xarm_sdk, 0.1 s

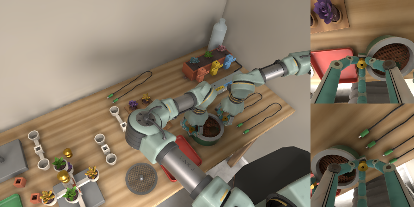R 458 -79 76, 0 0 -100, -84 -55 0, 19, tips 0 -18 146, 17 10 146, -14 8 146. L 471 86 76, 0 0 -100, 54 -84 0, 19, tips 0 16 146, 15 -9 147, -16 -10 146. Base. Camera 94 461 918, 54 -27 -80, -41 -91 3
right.set_servo_cartesian([458.0, -78.9, 76.2, 180.0, -0.3, -56.7])
right.set_gripper_position(116)
right.move_thumb(0.0, -17.5, 145.8)
right.move_index(16.7, 9.8, 146.3)
right.move_middle(-14.1, 7.7, 145.5)
left.set_servo_cartesian([471.2, 85.8, 76.3, 180.0, -0.1, 32.7])
left.set_gripper_position(116)
left.move_thumb(0.0, 16.3, 146.1)
left.move_index(15.1, -9.0, 146.6)
left.move_middle(-16.4, -10.0, 146.5)
base.move(0.0, 0.0, 0.0)

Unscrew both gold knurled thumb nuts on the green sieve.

right.set_servo_cartesian([457.2, -79.8, 76.9, 180.0, -0.3, -23.2])
right.set_gripper_position(25)
right.move_thumb(0.0, -9.5, 141.8)
right.move_index(4.7, 0.8, 139.3)
right.move_middle(-3.1, 4.7, 140.5)
left.set_servo_cartesian([472.3, 85.9, 77.0, 180.0, 0.0, 65.7])
left.set_gripper_position(28)
left.move_thumb(0.0, 4.7, 140.3)
left.move_index(-2.0, -0.2, 136.6)
left.move_middle(0.1, 0.7, 137.6)
